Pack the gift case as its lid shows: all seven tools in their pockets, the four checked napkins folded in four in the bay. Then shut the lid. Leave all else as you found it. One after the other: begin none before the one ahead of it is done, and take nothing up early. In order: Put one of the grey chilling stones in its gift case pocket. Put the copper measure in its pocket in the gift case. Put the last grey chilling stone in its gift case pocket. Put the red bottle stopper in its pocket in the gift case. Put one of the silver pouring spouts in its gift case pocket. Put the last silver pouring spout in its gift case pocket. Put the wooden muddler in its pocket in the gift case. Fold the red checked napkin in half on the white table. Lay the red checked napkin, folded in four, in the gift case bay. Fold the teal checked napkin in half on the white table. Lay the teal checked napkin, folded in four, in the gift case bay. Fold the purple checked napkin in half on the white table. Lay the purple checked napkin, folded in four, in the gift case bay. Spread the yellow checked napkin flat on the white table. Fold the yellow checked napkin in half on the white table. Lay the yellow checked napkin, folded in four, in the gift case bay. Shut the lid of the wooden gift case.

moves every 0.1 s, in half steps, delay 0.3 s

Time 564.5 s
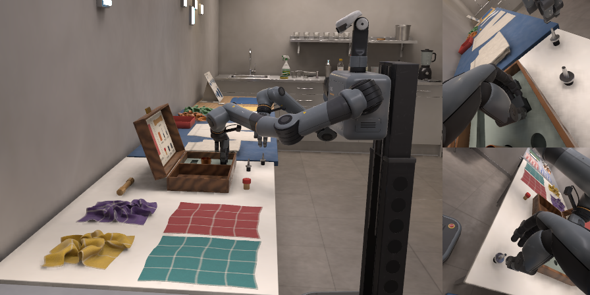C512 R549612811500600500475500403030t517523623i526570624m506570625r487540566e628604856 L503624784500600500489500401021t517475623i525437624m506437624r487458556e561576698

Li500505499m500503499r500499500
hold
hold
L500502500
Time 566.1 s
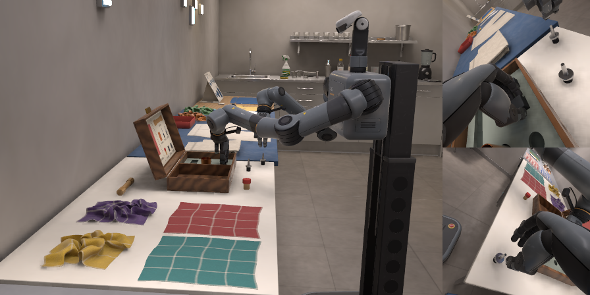C512 R549612811500600500475500403030t517523623i526570624m506570625r487540566e628604856 L503626784500600500489500401022t517475623i525437625m506437624r486457556e561577699

L500502500
L500504500
hold
hold
hold
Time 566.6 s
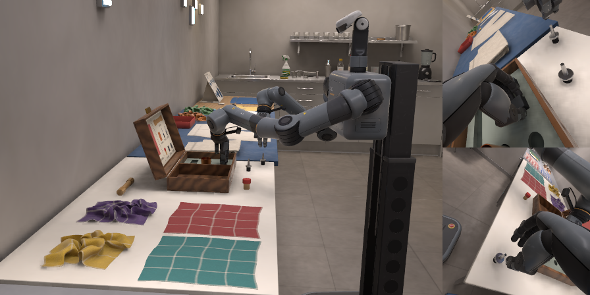C512 R549612811500600500475500403030t517523623i526570624m506570625r487540566e628604856 L503626784500600500489500401022t517475623i525437625m506437624r486457556e561577698

Lt501493499i500503499m500502500
Lt501500500i500501500m500501500
Lt500501500i500499500m500499500
Lt500502500i500499500m500498500
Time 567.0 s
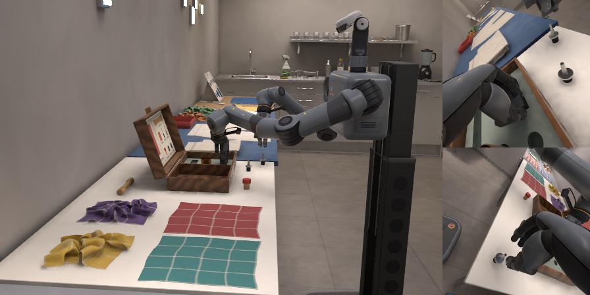C512 R549612811500600500475500403030t517523623i526570624m506570625r487540566e628604856 L503627784500600500489500401022t517475623i525437625m506437624r486457556e561577699

Lt500502500i500498500m500497500
Lt500503500i500497500m500497500
Lt500503500i501493500m500494500r500501504
Lt500501500r500502506
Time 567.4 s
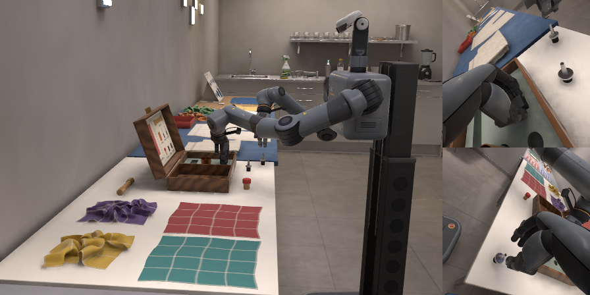C512 R549612811500600500475500403030t517523623i526570624m506570625r487540566e628604856 L503627784500600500489500401026t517477623i525435625m506434625r486457556e561577699

Lr500503507
Lm500497500r500501506
hold
hold
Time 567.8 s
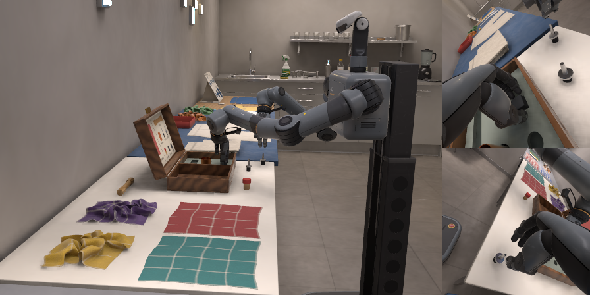C512 R549612811500600500475500403030t517523623i526570624m506570625r487540566e628604856 L503627783500600500489500401034t517479623i526428625m506430624r487459561e561577699

Lm500497501r500500501
hold
hold
L500478500m500496500r500500501
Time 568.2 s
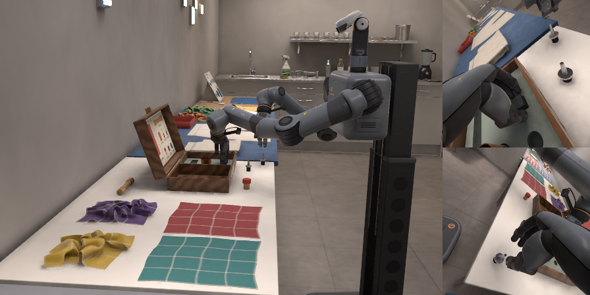C512 R549612811500600500475500403030t517523623i526570624m506570625r487540566e627604856 L503626783500600500489500401034t517479623i526428625m506429624r487459566e561577698

L502454498500498500500t499502500i500498499m500494500
L506438477500490500500i500498500m500497500
L512434455500480500500t500503500i500497500e501492432
L516442436500474500500
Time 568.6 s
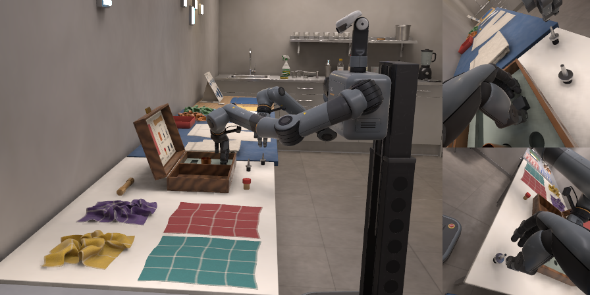C512 R549612811500600500475500403030t517523623i526570624m506570625r487540566e627604856 L503623783500600500489500401036t517479623i526428625m506426625r487459567e561577698

L519452426500470498500t500503500i500497500m500499500
L521464422500468498500m500498500
L523470421500466498500t500502500i500498500
L526484417498468498500t500502500i500498500m500498500
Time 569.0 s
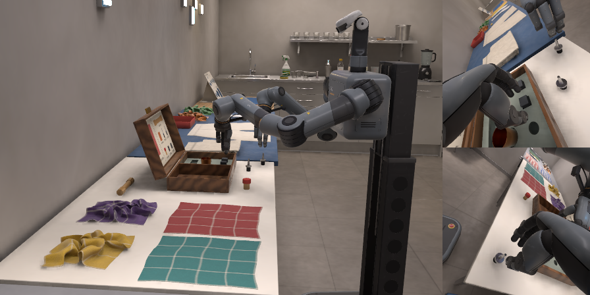C512 R549612811500600500475500403030t517523623i526570624m506570625r487540566e628604856 L506609771500600500508500400042t517482623i526424625m506424625r487459567e563576680

L528498411498468498500t500502500i500498500
L529504409500468498500m500499500
L529506409500470498500t500502500i500498500m500498500
L529506409498470498500
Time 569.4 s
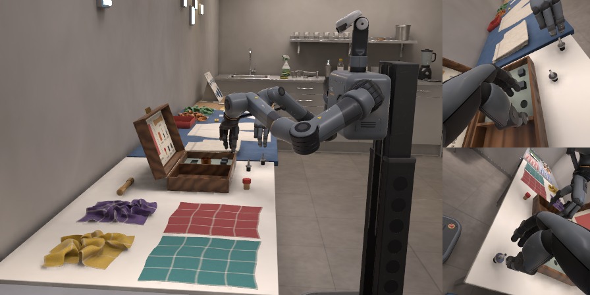C512 R549612811500600500475500403030t517523623i526570624m506570625r487540566e628604856 L511605756500600500529500404046t517484623i526422625m506422625r487459567e570577667

L529508409498470498500t500502500i500498500
L530510411500468498500m500499500
L528514415500470500500
L523528429498472500500
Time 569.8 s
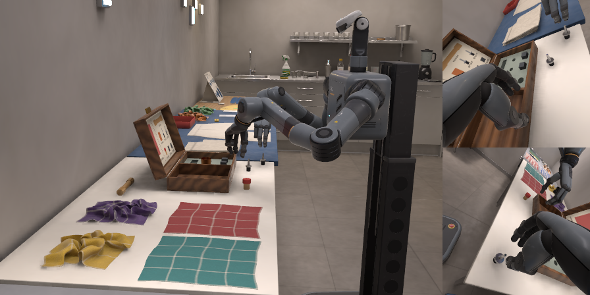C512 R549612811500600500475500403030t517523623i526570624m506570625r487540566e628604856 L518607733500600500553500415050t517486623i527420625m506420625r487459567e588579647

L517544446498474498500
L511546467500480498500
L506536479500486500500
L503520490
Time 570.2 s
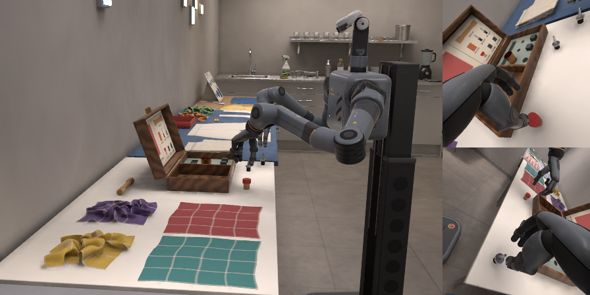C512 R549612811500600500475500403030t517523623i526570624m506570625r487540566e628604856 L523611719500600500569500427051t517487623i527419625m506419625r487459567e600578639

hold
hold
hold
L500514502i500501500
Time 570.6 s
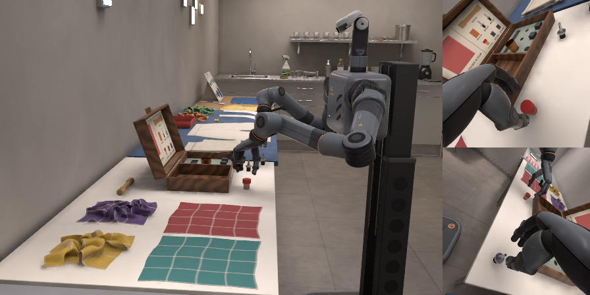C512 R549612811500600500475500403030t517523623i526570624m506570625r487540566e628604856 L524617715500600500575500434052t517487623i527419625m506419625r487459567e607580637

L500526502t500499500m500501500
L502532502
L500530502
L500530502
L500528500
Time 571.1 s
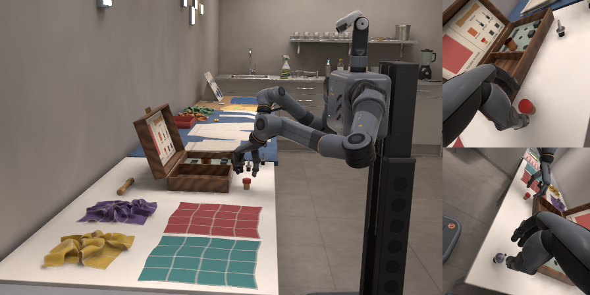C512 R549612811500600500475500403030t517523623i526570624m506570625r487540566e628604856 L524620715500600500575500433051t517487623i527420625m506419625r487459567e607581637

L502518500
hold
hold
hold
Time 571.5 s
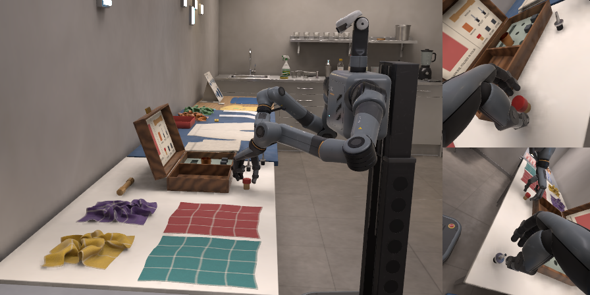C512 R549612811500600500475500403030t517523623i526570624m506570625r487540566e628604856 L524627715500600500575500433050t517486623i527420625m506420625r487459567e609584638

Lt500495500i500505500m500505500
hold
Li500505500m500505500
Lt500496500i500505500m500505500
Li500505500m500505500
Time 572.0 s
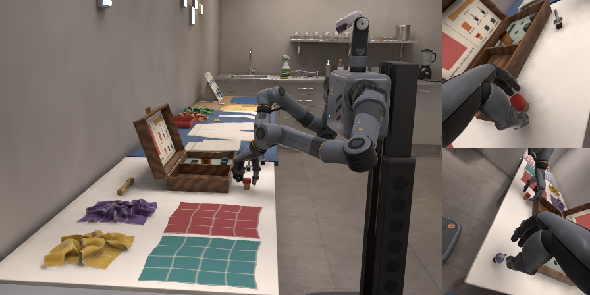C512 R549612811500600500475500403030t517523623i526570624m506570625r487540566e628604856 L524628716500600500575500433048t517486623i526421625m506421625r487459567e609584638

Lt500497500i500505500m500505500
Lt500496500i499505500m500505500
Lt500496500i499505500m500505500
Lt500496500i499505500m500505500
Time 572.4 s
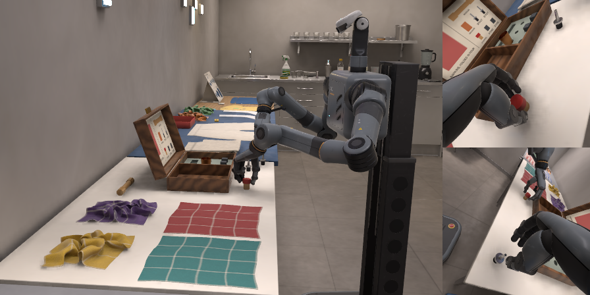C512 R549612811500600500475500403030t517523623i526570624m506570625r487540566e628604856 L524628716500600500575500433035t517480623i526429625m506429625r487459567e609584638

Lt500496500i499506500m500506500
Lt500501500i500501500m500501500
Lt500496499i500502499m500502499r500500499
L500500500t501491498i500503499m500503498r500500497
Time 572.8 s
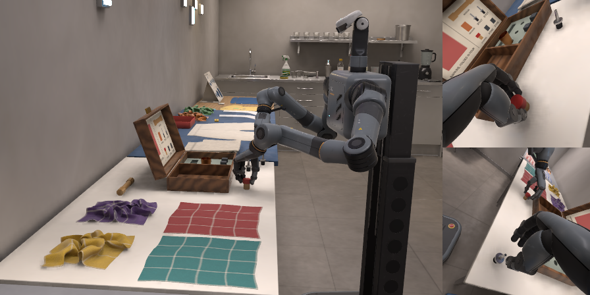C512 R549612811500600500475500403030t517523623i526570624m506570625r487540566e628604856 L524628716500600500575500433027t517477624i525434625m506434625r487459567e609584638

Lt501488498i500504499m500504498
Lr500500497
Lt501489498i500506498m500506498r500500497
Lr500500497
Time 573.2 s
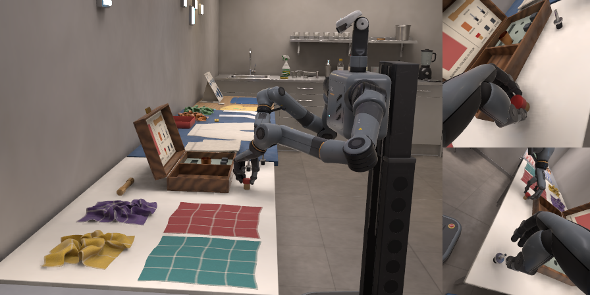C512 R549612811500600500475500403030t517523623i526570624m506570625r487540566e628604856 L524628716500600500575500433025t517476623i525435625m506435625r487459565e609584638

Lr500500497
hold
L500490500r500500497
L500470502
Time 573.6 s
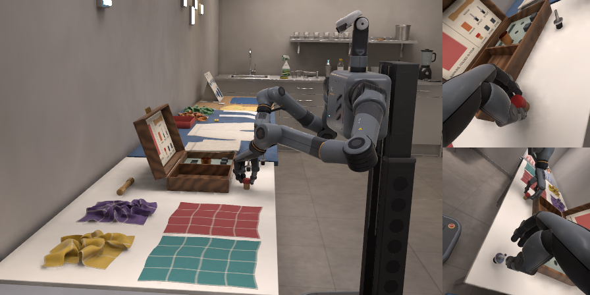C512 R549612811500600500475500403030t517523623i526570624m506570625r487540566e628604856 L524627716500600500575500433024t517475623i525435624m506435625r487459561e609584638

L498448502
L498430504r500499498
L495424515
L487432533500504498500
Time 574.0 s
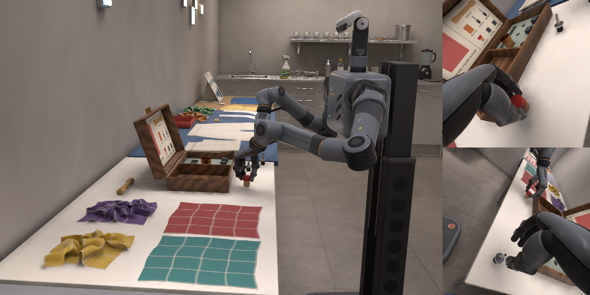C512 R549612811500600500475500403030t517523623i526570624m506570625r487540566e628604856 L524623716500600500574500433024t517475623i525435624m506435625r487459558e608583638

L477454552500508498500t500489498r500499499
L468478567500510500500
L465492576500510500500
L465496578500510500500
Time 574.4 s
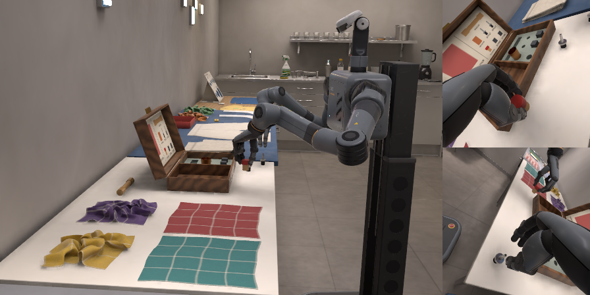C512 R549612811500600500475500403030t517523623i526570624m506570625r487540566e628604856 L522608721501600500573500432024t517475623i525435624m506435625r487458557e602579638

L467496578500510502500
L467498578500512502500
L465498578500512502500
L465496578502510500500
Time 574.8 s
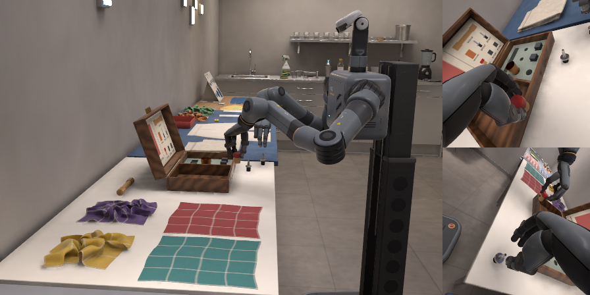C512 R549612811500600500475500403030t517523623i526570624m506570625r487540566e628604856 L515607737501600500568499427024t516476624i525435624m506435625r486458556e587581649

L465502578502510500500
L467512576502510502500
L472528561
L480544542500502502500
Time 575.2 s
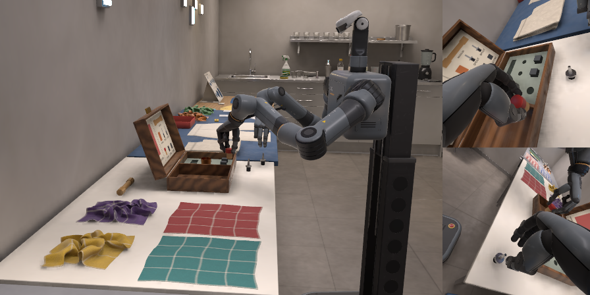C512 R549612811500600501475500403030t517523623i526570624m506570625r487540566e628604856 L507606754501600500562499421024t516476624i525435624m506435625r486458556e574581662

L487550527
L492544517
L497528508
L500512504t502489497i500505499
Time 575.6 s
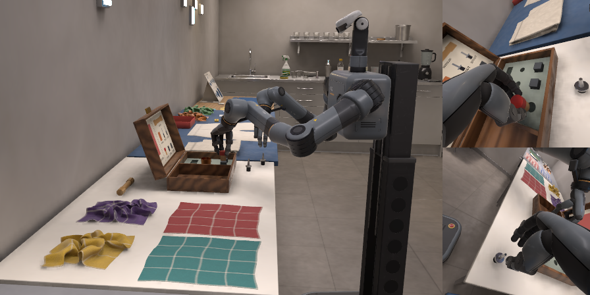C512 R549612811500600500475500403030t517523623i526570624m506570625r487540566e628604856 L502613766501600499558499419024t516476624i525435624m506435625r486458556e568581674

L500502500
hold
hold
L500504498502508500500
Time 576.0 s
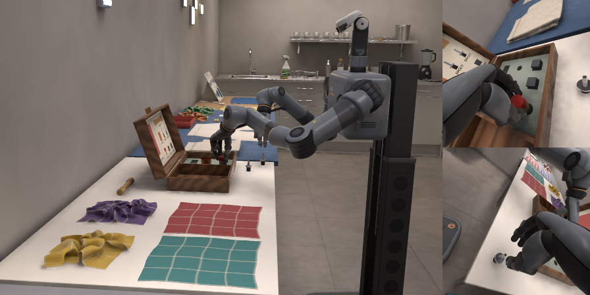C512 R549612811500600500475500403030t517523623i526570624m506570625r487540566e628604856 L501618768500600500558500419024t517475623i525435625m506435625r486458556e569583677

L500506498502516500500
L500508498500518500500
L500508500500520500500
L500508500500520500500
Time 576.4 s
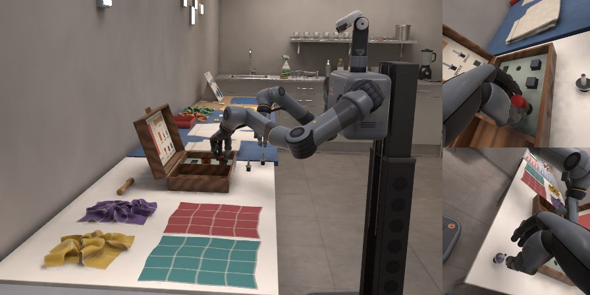C512 R549612811500600500475500403030t517523623i526570624m506570625r487540566e628604856 L501619767500600500555500417024t517475623i525435625m506435625r486458556e569583677

L500506498500516500500
L500504498500510500500
hold
hold
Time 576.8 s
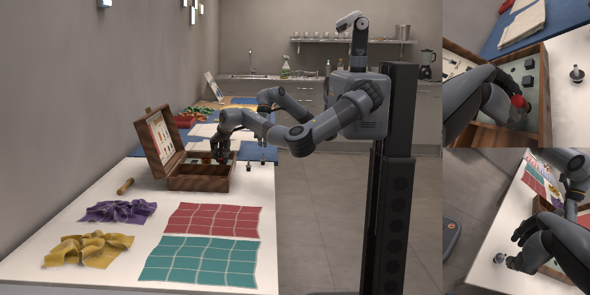C512 R549612811500600500475500403030t517523623i526570624m506570625r487540566e628604856 L501621767501600500542500409024t517475623i525435625m506435625r486458556e568582677

L502500502
L502504502
L500508502
L500510500
L500508500
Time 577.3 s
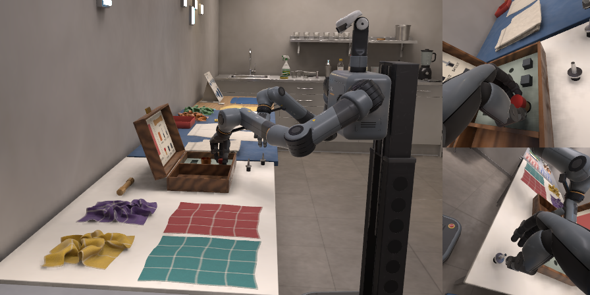C512 R549612811500600500475500403030t517523623i526570624m506570625r487540566e628604856 L501621767501600500540500408024t517475623i525435625m506435625r486458556e567582677

L500508500
hold
hold
hold
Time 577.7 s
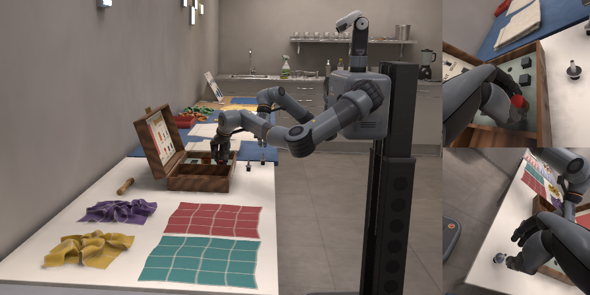C512 R549612811500600500475500403030t517523623i526570624m506570625r487540566e628604856 L501623767501600500540500408024t517475623i525435625m506435625r486458556e568582678

L500502498
L500504498
hold
hold
Lt500492499i500504499m500504499
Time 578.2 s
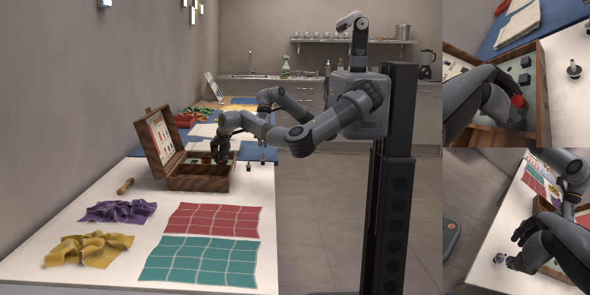C512 R549612811500600500475500403030t517523623i526570624m506570625r487540566e628604856 L501624767501600500540500408024t517475623i525435625m506435625r486458556e568583678

Lt500497500i500501500m500501500
Lt500501500i500499500m500499500
Lt500501500i500499500m500499500
Lt500502500i500498500m500498500
Lt500502500i500497500m500498500
Lt500506500i501493500m500493500r500501502
Lt500505500i501493500m500493500r500501505
Lt500502500r500502508
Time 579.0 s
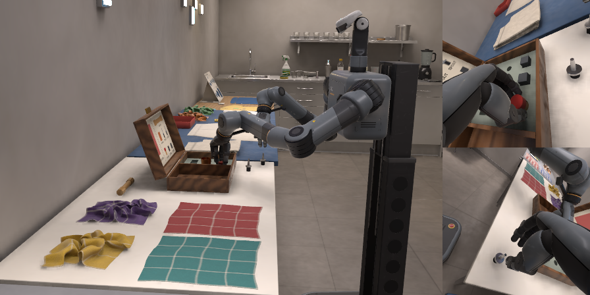C512 R549612811500600500475500403030t517523623i526570624m506570625r487540566e628604856 L501624767501600500540500408029t517478624i525432625m506433625r486458556e568583678

hold
Lr500501505
Lr500500503
hold
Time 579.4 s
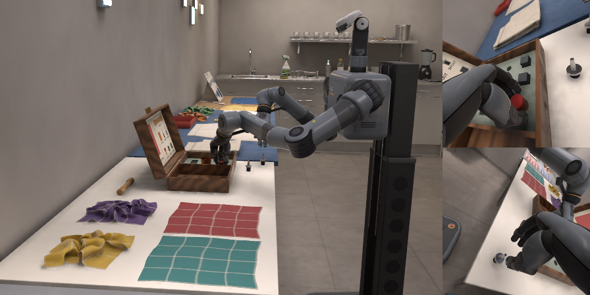C512 R549612811500600500475500403030t517523623i526570624m506570625r487540566e628604856 L501624767501600500540500408039t517482624i526426625m506426625r487460562e568583678

hold
L500476500e493486495
L502450496t500501500i500499500m500499500e489476489
L502432478500492500500
L504430453500484500500i500499500m500498500
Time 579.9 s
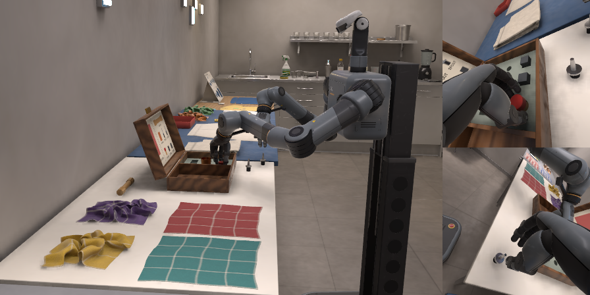C512 R549612811500600500475500403030t517523623i526570624m506570625r487540566e628604856 L501624767501600500540500408039t517481624i526425625m506426625r487460566e568582677

L505440427500476500500t500501500i500499500
L505456409500468500500t500501500i500499500
L506466401498466498500i500499500
L506466401498466498500t500502500i500498500m500499500
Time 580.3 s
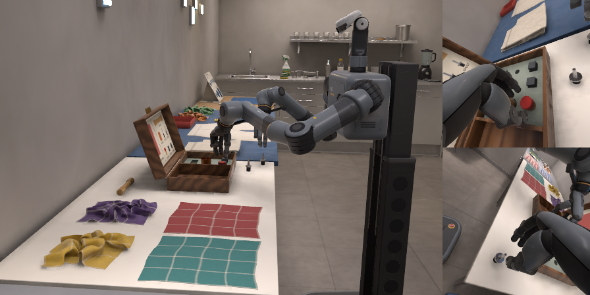C512 R549612811500600500475500403030t517523623i526570624m506570625r487540566e628604856 L501610761500600500547500412041t517482624i526424625m506424625r487460566e569578668

L505466403500466498500
L505466403500466500500t500502500m500498500
L505466403498466498500i500499500
L507466403498466498500t500502500i500499500
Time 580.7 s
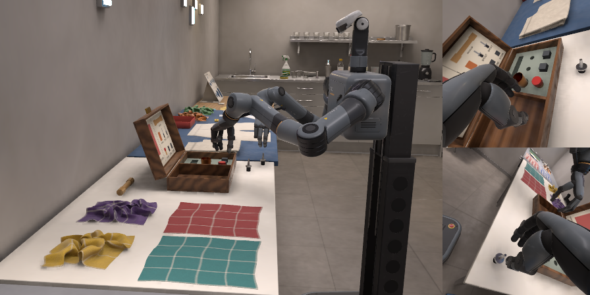C512 R549612811500600500475500403030t517523623i526570624m506570625r487540566e628604856 L503602739500600500568500427044t517483624i526423625m506423625r487460566e578576654

L507466403498466498500t500501500i500499500m500499499
L505466403498466500500t500501500i500498500m500499499
L503468411500468500500t500501500i500499500m500499500
L504472421500472498500i500499500m500499500
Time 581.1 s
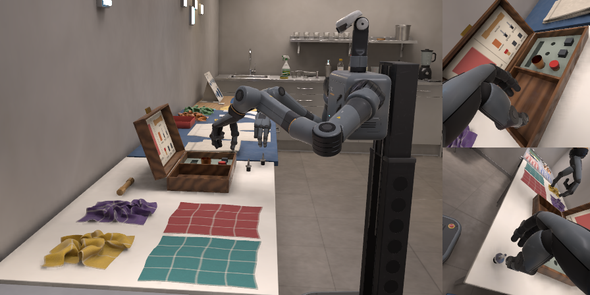C512 R549612811500600500475500403030t517523623i526570624m506570625r487540566e628604856 L504594718500600500584500446047t517485624i526422625m506422625r487460566e588572643

L504478437498478498500
L502486458498486500500
L500492478500492500500
hold
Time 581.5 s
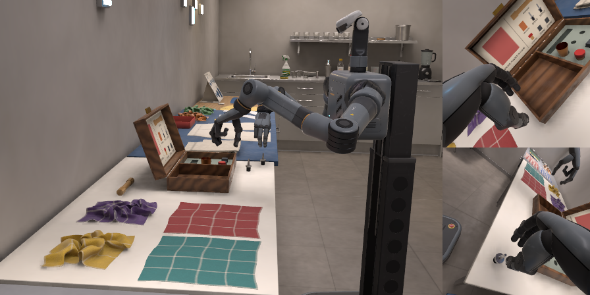C512 R549612811500600500475500403030t517523623i526570624m506570625r487540566e628604856 L505588702500600501594500465049t517486624i527421625m506420625r487460566e595569638

hold
hold
R500518500t500501500m500498499 L500500500
R498536498t501505500i500498500m500496499r500500498
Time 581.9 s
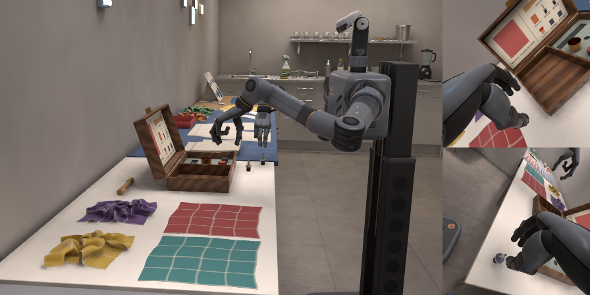C512 R549612811500600500475500403030t517523623i526570624m506570625r487540566e628604856 L506586696500600501596500472049t517486624i527420625m506420624r487460566e597568636

R498544496t500501500i500500501m500499500r500500501
R498544498498502500500t500504500i500498500m500498500r500500499
R500546500t500498500i500499500m500502500r500500501
R500542500500500500500
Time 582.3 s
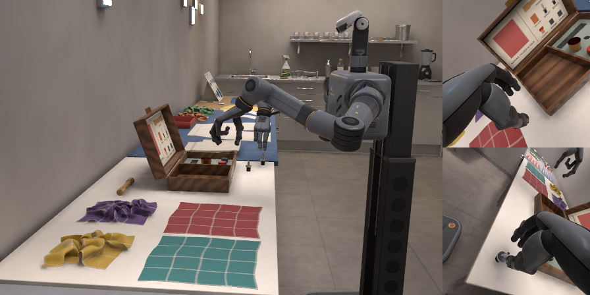C512 R549617811500600500475500403026t517526623i526569624m506567624r487540565e629604855 L506586696500600500596500472049t517486624i527420625m506420624r487460566e597568636

R500524500
hold
hold
R500500500
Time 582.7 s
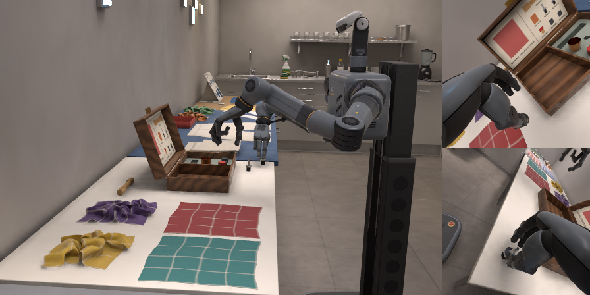C512 R549626811500600500475500403027t517525623i525569625m506569624r487540566e633605854 L506586696500600500596500472049t517486624i527420625m506420624r487460566e597568636

Rt500502500i500497500m500498500
Rt500504500i500495500m500496500
Ri500495500m500496500
Rt500503500i500495500m500496500
Rt500503500i500495500m500496500
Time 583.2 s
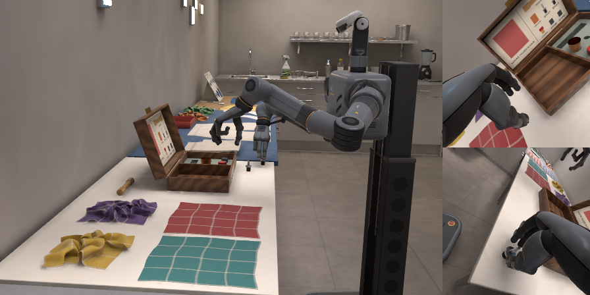C512 R549626811500600500475500403024t517526623i525566625m506567624r487540566e633605854 L506586696500600500596500472049t517486624i527420625m506420624r487460566e597568636

Ri500495500m500496500
Rt500503500i499495500m500496500
Rt500503500i499494500m500496500
Rt500503500i499494499m500496500
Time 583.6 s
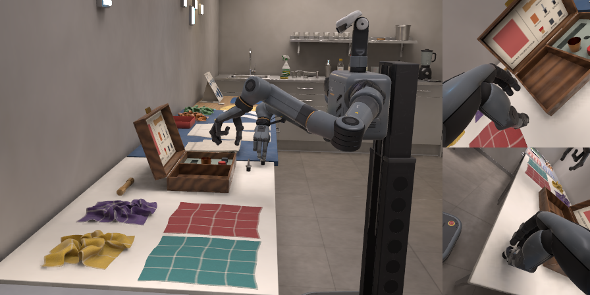C512 R549626811500600500475500403016t517529623i525561625m506563624r487540566e633605854 L506586696500600500596500472049t517486624i527420625m506420624r487460566e597568636

Rt500503500i499494499m500496500
Rt500503500i500497500m500495500
Rt500504500m500495500
Ri500499500m500495500
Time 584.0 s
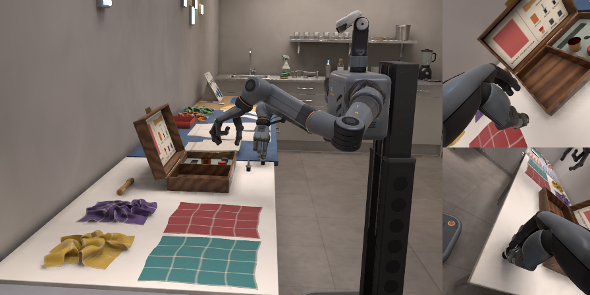C512 R549626811500600500475500403006t517533623i524553624m506558624r487540566e633605854 L506586696500600500596500472049t517486624i527420625m506420624r487460566e597568636

Rt499500500m500499500
Rt500503499i500498499m500499499r500500499
Rt500506498i500497499m500498498r500500497
hold
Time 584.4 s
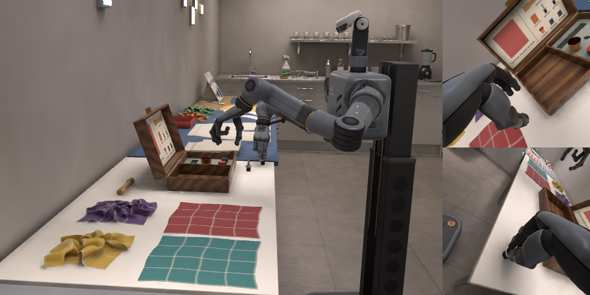C512 R549626811500600500475500403001t517535624i524552625m506553625r487540566e633605854 L506586696500600500596500472049t517486624i527420625m506420624r487460566e597568636

Ri500497500m500497499r500500497
Ri500497499r500500497
Rr500500497
Rt500505499i500498499m500496498r500500497
